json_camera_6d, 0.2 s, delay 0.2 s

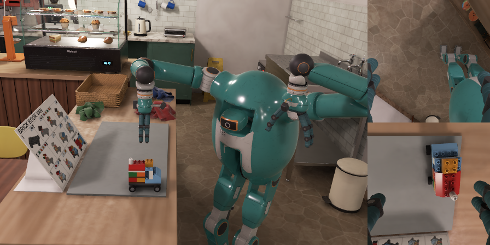R -157 41 1376, -5 95 32, 7 33 -94, 117, tips 0 -68 146, 12 67 147, -12 67 147. L 349 40 1144, -5 92 39, -72 -31 62, 126, tips 0 75 145, 12 -74 147, -12 -74 147. Base. Camera 807, 5 -92 -39
{"right": {"position": [-0.157, 0.041, 1.376], "rotation": [0.996, 0.022, 0.084, 0.072, 0.326, -0.943], "gripper": 0.117, "thumb": [0.000, -0.068, 0.146], "index": [0.012, 0.067, 0.147], "middle": [-0.012, 0.067, 0.147]}, "left": {"position": [0.349, 0.040, 1.144], "rotation": [-0.691, 0.253, -0.678, -0.721, -0.306, 0.621], "gripper": 0.126, "thumb": [0.000, 0.075, 0.145], "index": [0.012, -0.074, 0.147], "middle": [-0.012, -0.074, 0.147]}, "base": [0.000, 0.000, 0.000]}

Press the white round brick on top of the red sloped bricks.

{"right": {"position": [-0.145, 0.031, 1.387], "rotation": [0.997, 0.016, 0.081, 0.071, 0.330, -0.941], "gripper": 0.126, "thumb": [0.000, -0.075, 0.145], "index": [0.012, 0.074, 0.146], "middle": [-0.012, 0.074, 0.146]}, "left": {"position": [0.349, 0.040, 1.144], "rotation": [-0.691, 0.253, -0.678, -0.722, -0.305, 0.622], "gripper": 0.126, "thumb": [0.000, 0.075, 0.145], "index": [0.012, -0.074, 0.147], "middle": [-0.012, -0.074, 0.147]}, "base": [0.000, 0.000, 0.000]}
